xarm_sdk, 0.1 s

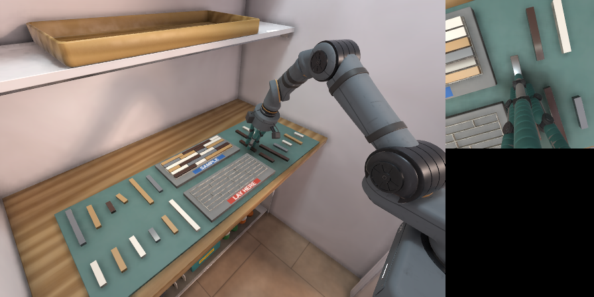R 708 -196 33, 31 -2 -95, 40 -90 15, 18. Camera 256 472 612, 54 -58 -61, -71 -70 4
arm.set_servo_cartesian([707.8, -196.0, 33.3, 171.0, -15.7, 26.5])
arm.set_gripper_position(122)

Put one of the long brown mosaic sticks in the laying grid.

arm.set_servo_cartesian([704.5, -195.4, 32.4, 171.2, -15.3, 26.5])
arm.set_gripper_position(236)
